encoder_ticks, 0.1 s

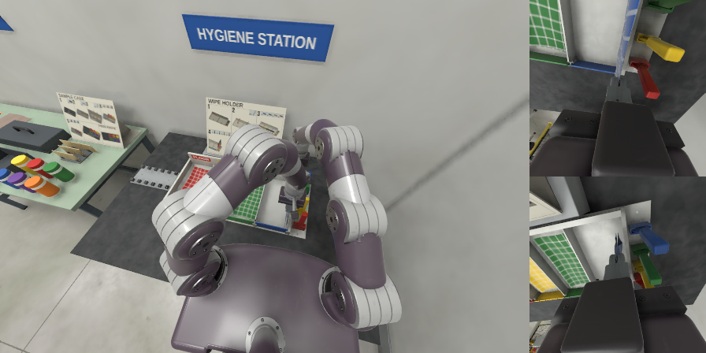R joints -16 56 1 76 0 47 20, 546 -51 183, -1 -1 -100, -7 -100 1, 2. L joints -39 20 37 94 0 29 34, 347 -39 185, -1 1 -100, -8 -100 -1, 2. Torso joints 826. Base. Camera 15 11 865, 57 9 -82, 16 -99 0
1865,2685,2063,2912,2043,2585,2281,2,1608,2274,2472,3118,2045,2382,2439,2,826,0,0,2048

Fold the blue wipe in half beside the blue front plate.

1865,2684,2063,2914,2043,2584,2281,0,1607,2273,2472,3119,2044,2382,2440,0,826,0,0,2048
